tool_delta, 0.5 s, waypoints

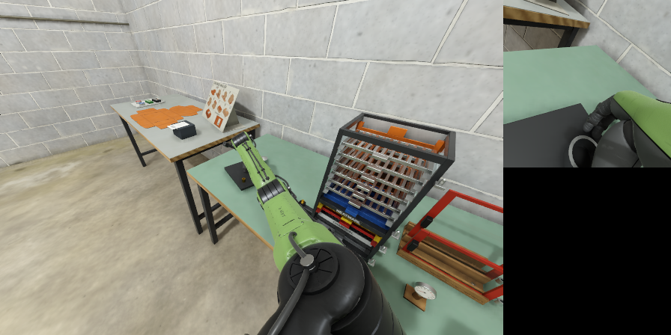R -15 513 723, -3 100 2, 43 0 90, 68, tips 15 5 125, 23 89 125, 6 89 125, -10 40 67. Base. Head -51 36. Camera 1274, 0 59 81, 100 0 0

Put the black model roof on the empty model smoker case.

R500500504500500500494t500502500i500496500m500495500r500500499 B500500500
